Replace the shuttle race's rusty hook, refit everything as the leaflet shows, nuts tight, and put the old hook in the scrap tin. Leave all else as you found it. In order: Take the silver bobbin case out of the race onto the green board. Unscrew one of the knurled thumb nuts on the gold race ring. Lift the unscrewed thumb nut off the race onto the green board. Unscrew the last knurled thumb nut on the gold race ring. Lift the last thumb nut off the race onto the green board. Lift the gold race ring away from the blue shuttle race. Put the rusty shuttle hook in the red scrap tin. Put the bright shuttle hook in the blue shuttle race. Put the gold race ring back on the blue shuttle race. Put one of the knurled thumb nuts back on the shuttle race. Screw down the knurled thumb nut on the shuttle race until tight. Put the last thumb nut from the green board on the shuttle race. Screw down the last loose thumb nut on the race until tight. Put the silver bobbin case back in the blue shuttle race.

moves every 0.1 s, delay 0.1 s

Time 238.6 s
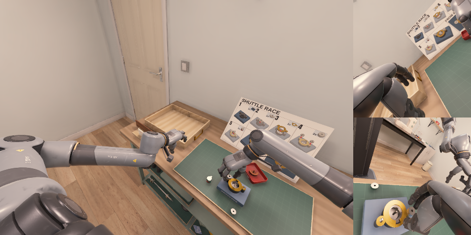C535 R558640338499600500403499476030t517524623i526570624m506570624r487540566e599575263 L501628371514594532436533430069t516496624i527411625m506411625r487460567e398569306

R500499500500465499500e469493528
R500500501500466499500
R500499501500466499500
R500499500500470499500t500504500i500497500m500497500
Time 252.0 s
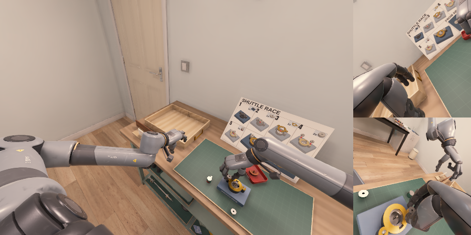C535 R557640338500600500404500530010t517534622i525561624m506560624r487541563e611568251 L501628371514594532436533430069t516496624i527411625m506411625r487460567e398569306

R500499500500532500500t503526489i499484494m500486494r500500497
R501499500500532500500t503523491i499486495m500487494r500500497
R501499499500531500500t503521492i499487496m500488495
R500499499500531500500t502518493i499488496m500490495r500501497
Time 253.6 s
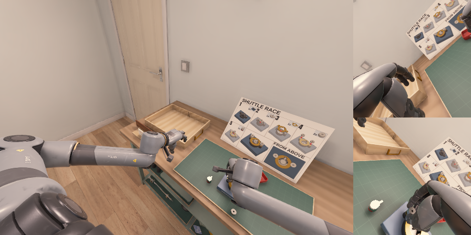C535 R557640338499600500538500593011t515533623i525560624m506561625r486543557e610582246 L501628371514594532436533430069t516496624i527411625m506411625r487460567e398569305

R502501499499514499500t506517494i499491497
R502501499499528499500e485510515
R502500499499535499500
R502500499499533499500
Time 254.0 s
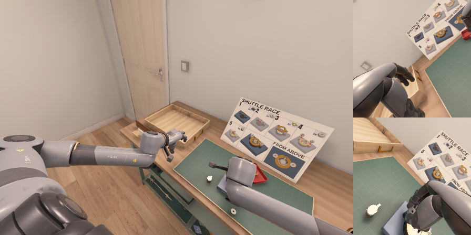C535 R557640339499600500560500580011t516533623i525559624m506561625r486543557e604586251 L501628371514594532436533430069t516496624i527411625m506411625r487460567e398569306

R502500498499521499500
R503500497499508499500t504518494m500488495
hold
Rt503519493m500487494
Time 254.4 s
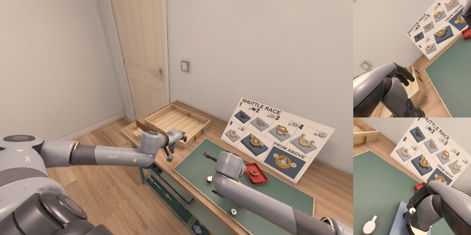C535 R557640339499600500578500563010t518533623i524557624m506562625r486543557e600588254 L501628371514594532436533430069t516496624i527411625m506411625r487460567e398569305

Rt502514495i500495498m500490496 L501499499
R503501496499502500500t501505499i500498500m500497499
Rt500499500i500501500m500501500
R503501497499498500500t500499500i500501500m500501500
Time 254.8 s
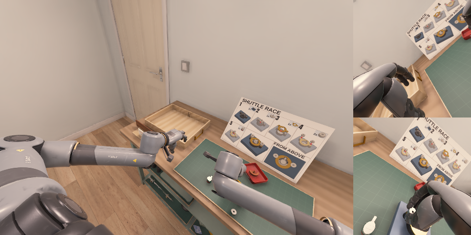C535 R557640339499600501578500562013t517532623i525559624m506564625r486543557e600589254 L501628371514594532436533430069t516496624i527411625m506411625r487460567e398569305

R503501497499493499500t500498500i500502500m500501500
R502501497499484500500t501498500i500502500m500502500e513490492
R501501497499477500500t500494500i501506500m500505500r500499502
R501501498500473500500t499491500i501509499m500506499r500499505
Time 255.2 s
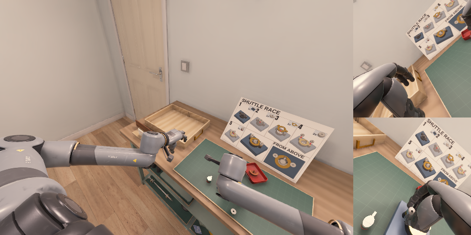C535 R557640338500600500560500580021t518528623i525564624m506567625r486542558e604585251 L501628371514594532436533430069t516496624i527411625m506411625r487460567e398569306

R500500498500472500500t499493500i501510499r500499505
R500500498500472501500t499497500i501505500m500502500r500499505
R500500499500473501500i500501501r500499505
R500500499500473501500r500499504e513485489
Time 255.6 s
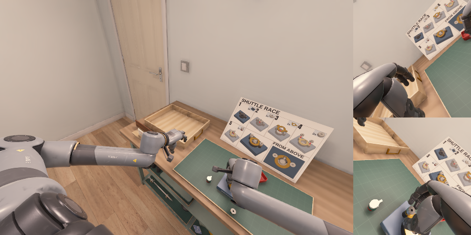C535 R557640338500600500523500597031t517523623i526571624m506570625r487541564e611581245 L501628371514594532436533430069t516496624i527411625m506411625r487460567e398569306

R500500499500475501500t500503500m500497500r500499503
R501500500500484500500t500508501i499494500m500495500
R501500500500493500500t500510501i499489500m500495500
Rt500504500i499495500m500495500
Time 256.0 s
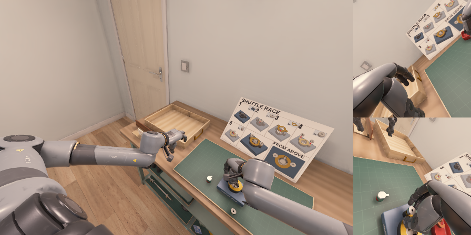C535 R557640338500600500503500600021t517529624i525566625m506566625r487540566e614577243 L501628371514594532436533430069t516496624i527411625m506411625r487460567e398569306

Rt500505500i499494500m500495500
Rt500504499i500497499m500498499
Rt501515495i499491497m500494497r500500498
R500500499t503525490i499487495m500490495r500500497
Rt503526489i499485495m500488495
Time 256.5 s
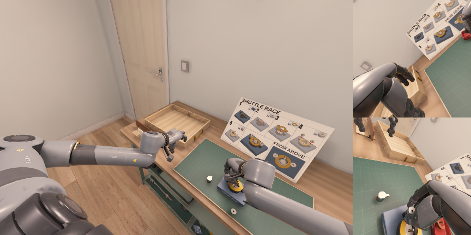C535 R557640338500600500503500600012t517534623i525562625m506562624r487540565e614577242 L501628371514594532436533430069t516496624i527411625m506411625r487460567e398569306

R500499500500502500500t503522491i499487495m500489495r500500497
R500499500500514500500t502518493i499488496m500491496r500500497
R501500501500527500500i499489496
R501500501500534499500t502517494r500500497e485515515
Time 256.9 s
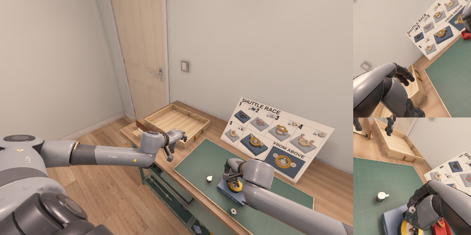C535 R557640338499600500523500597011t515534623i525561624m506562624r487540561e612580244 L501628371514594532436533430069t516496624i527411625m506411625r487460567e398569306

R501499501499535499500
R503500501499535499500t506518493i499491497r500501497
R503499501500533499500t508521492i499490497m500490496
R503499500500522499500t510524491m500489496r500501498
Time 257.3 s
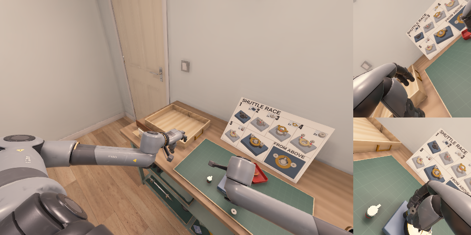C535 R558640338499600500563501578011t512533623i525559624m506562624r487541558e604587251 L501628371514594532436533430069t516496624i527411625m506411625r487460567e398569306

Rt510526490i499489496m500490496r500501499
Rt510525490m500491496r500501499
Rt510524491i499490496m500492496r500501499
R502500500500502499500t510521493i499491497m500493497
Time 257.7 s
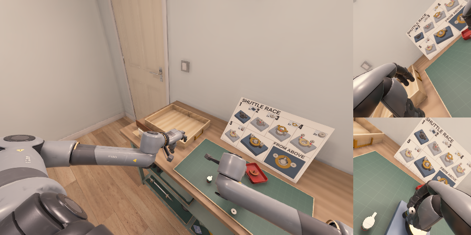C535 R557640339499600500573501569011t514533623i525560624m506561624r487542557e602588253 L501628371514594532436533430069t516496624i527411625m506411625r487460567e398569306

R503500500500511499500i499492497e493500507
R502500500500518500500t508520493m500494497
R502500500499514500500
hold
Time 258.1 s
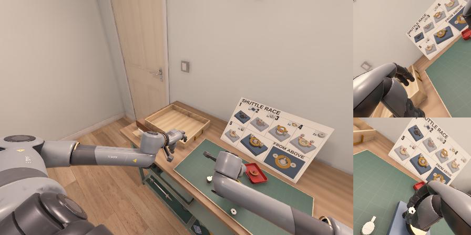C535 R557640339499600500583500556011t518533623i525559624m506562624r486543556e598589256 L501629371514594532436533430069t516496624i527411625m506411625r487460567e398569306

Rt504521492m500492497
Rt504523491i499491497m500491496
Rt503518494i499493498m500493498
Rt501506498i500498499m500498499
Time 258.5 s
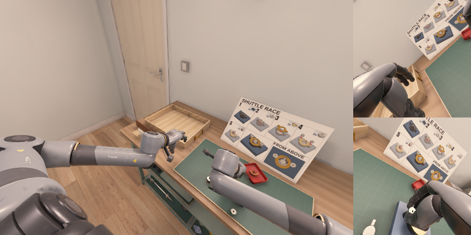C535 R557640339499600500584501554011t518533623i525559624m506562624r486543556e598589256 L501629371514594532436533430069t516496624i527411625m506411625r487460567e398569306

R503500499500499500500t500499500i500501500m500501500
Rt501499500i500501500m500501500
R502499499500499500500t501499500i500502500m500502500
R501494499t500499500i500502500m500503500
R500489500500498500500t499495500i501506500m500506500r500499502
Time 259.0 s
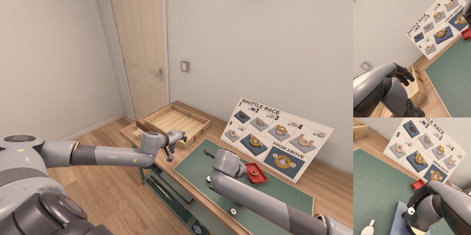C535 R558639339499600500584501555017t519529624i525562624m506564624r486543556e598589256 L501629371514594532436533430069t516496624i527411625m506411625r487460567e398569306

R500485500503493499500t499493499i501508500m500506500r500499505
R499485498506487499500t499494500m500504501r500499505
R499487494507484499500t499497500m500502501r500499505
R499490490507483499500r500499505e521491480
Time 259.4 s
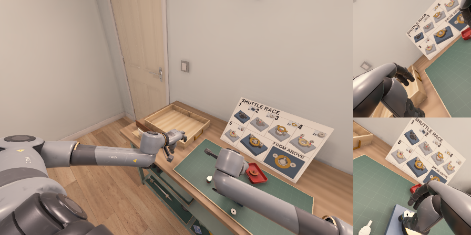C535 R558634338500600506576496565030t517523623i526569624m506569624r487541561e604586251 L501629371514594532436533430069t516496624i527411625m506411625r487460567e398569306

R498493487506483498500r500499505e520490480
R498494485506483498500
R497496483505483498500
R497497482505483497500
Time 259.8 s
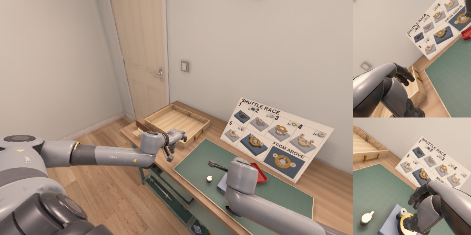C535 R557630332501599516555486583031t517523624i526570624m506570625r487540566e612583242 L501628371514594532436533430069t516496624i527411625m506411625r487460567e398569306

R498498481504483497500
R498498481503483497500
R497498482501483497500
R497500481500482497500e512484479
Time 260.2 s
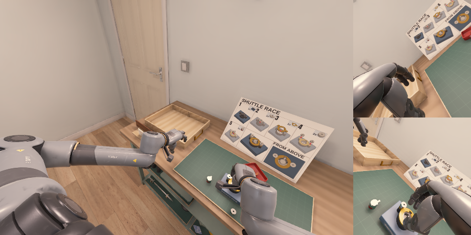C535 R556629326502598521534479592031t517523624i526570624m506570625r487540567e618579232 L501628371514594532436533430069t516496624i527411625m506411625r487460567e398569306

R498500482499482497500
R499501482498483497500
R498502483496483498500
R498503483495483498500
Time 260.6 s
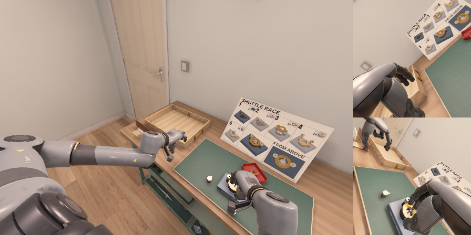C535 R556630318502598520508480598031t517523624i526570624m506570625r487540567e622572224 L501628371514594532436533430069t516496624i527411625m506411625r487460567e398569306

R499503485495483498500
R499504487495483499500
R499507489495484499500
R499509491495483499500
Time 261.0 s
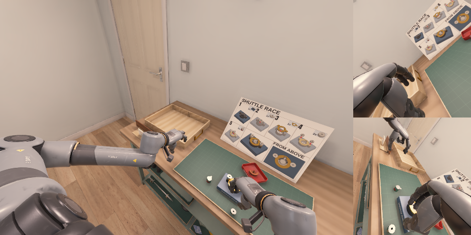C535 R555632311501599513482488598031t517523624i526570624m506570625r487540567e624566220 L501628371514594532436533430069t516496624i527411625m506411625r487460567e398569306

R499512493495483499500
R500513496495483500500
R501515498496483500500e500485510
R500516500496483500500
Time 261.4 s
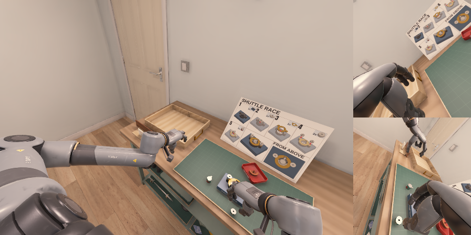C535 R554637309500600505458495590031t517523624i526570624m506570625r487540567e624560222 L501628371514594532436533430069t516496624i527411625m506411625r487460567e398569306

R500516500496484500500
R501515501497485501500
R501509501498491500500
hold
